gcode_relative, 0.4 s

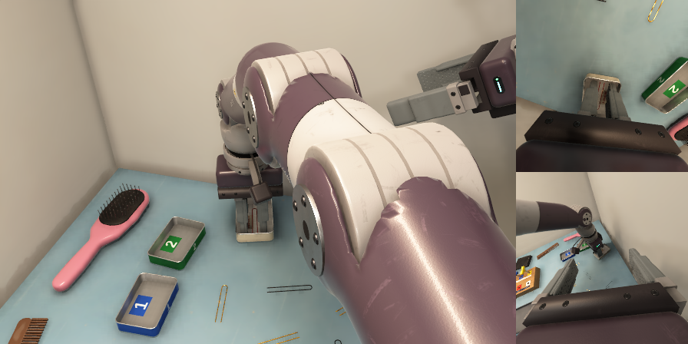R 477 -71 1073, 70 51 -50, 55 -83 -9, 94. L 614 98 819, -1 0 -100, 39 92 0, 19. Camera 29 318 1404, 74 -29 -61, -41 -91 -5

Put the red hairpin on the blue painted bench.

T2 G91 G1 X-0.4 Y-1.0 Z-5.0
